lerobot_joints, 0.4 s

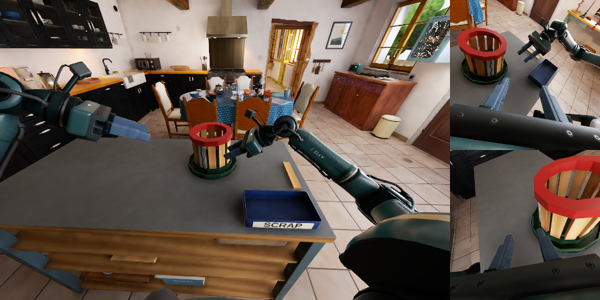R joints 39 52 -24 107 -94 66 -21, 526 -203 180, 47 66 -59, 81 -59 -1, 42. L joints 66 27 -32 95 -82 84 -19, 494 43 322, 8 -85 -52, -98 -16 12, 56. Torso joints 404. Base. Camera 112 -31 491, 78 -29 -56, -35 -94 0
{"right_j1.pos": 39.0, "right_j2.pos": 51.9, "right_j3.pos": -24.4, "right_j4.pos": 106.9, "right_j5.pos": -94.4, "right_j6.pos": 66.3, "right_j7.pos": -21.3, "right_grip.pos": 38, "left_j1.pos": 66.3, "left_j2.pos": 27.4, "left_j3.pos": -31.8, "left_j4.pos": 94.8, "left_j5.pos": -82.0, "left_j6.pos": 84.3, "left_j7.pos": -18.8, "left_grip.pos": 51, "t1.pos": 404.1, "forward.pos": 0.0, "left.pos": 0.0, "turn_left.pos": 0.0}

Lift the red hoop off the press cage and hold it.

{"right_j1.pos": 39.1, "right_j2.pos": 51.9, "right_j3.pos": -24.5, "right_j4.pos": 106.8, "right_j5.pos": -94.4, "right_j6.pos": 66.4, "right_j7.pos": -21.3, "right_grip.pos": 38, "left_j1.pos": 66.3, "left_j2.pos": 27.4, "left_j3.pos": -31.8, "left_j4.pos": 94.9, "left_j5.pos": -82.0, "left_j6.pos": 84.2, "left_j7.pos": -18.8, "left_grip.pos": 51, "t1.pos": 404.1, "forward.pos": 35.8, "left.pos": 63.6, "turn_left.pos": -13.0}
